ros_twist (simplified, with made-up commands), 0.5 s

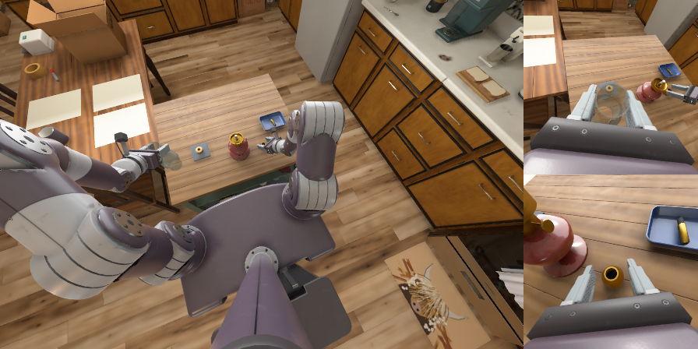R 482 -238 50, 69 31 -65, 40 -92 -1, 58. L 456 212 337, 71 -34 -62, -43 -90 1, 50. Base. Camera -6 -22 925, 33 -14 -93, -39 -92 0

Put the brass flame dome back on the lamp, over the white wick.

right_twist: {linear: {x: 0.004, y: 0.002, z: -0.024}, angular: {x: 0.00, y: 0.00, z: 0.00}}
right_gripper: {position: 0.058}
left_twist: {linear: {x: 0.001, y: 0.000, z: 0.000}, angular: {x: 0.00, y: 0.00, z: 0.00}}
left_gripper: {position: 0.045}
cmd_vel: {linear: {x: 0.000, y: 0.000}, angular: {z: 0.000}}
